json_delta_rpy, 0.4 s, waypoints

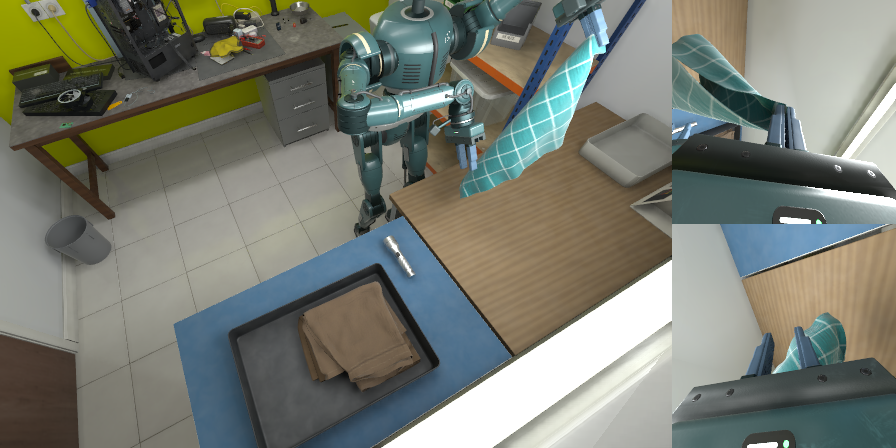R 480 -77 317, 58 0 -82, -82 0 -58, 30. L 517 128 635, 82 0 -58, 58 0 82, 2. Base. Camera 908 -689 1021, -50 21 -84, 44 90 -4

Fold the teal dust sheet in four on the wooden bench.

{"right": {"position": {"x": -41.3, "y": -74.5, "z": -16.1}, "rotation": {"roll": 5.3, "pitch": -6.7, "yaw": 4.0}, "grip": 0.55}, "left": {"position": {"x": -0.2, "y": -0.7, "z": 0.0}, "rotation": {"roll": 0.0, "pitch": -0.1, "yaw": 0.0}, "grip": 0.00}, "base": {"forward": -0.1, "left": -0.2, "turn_left": 0.0}}
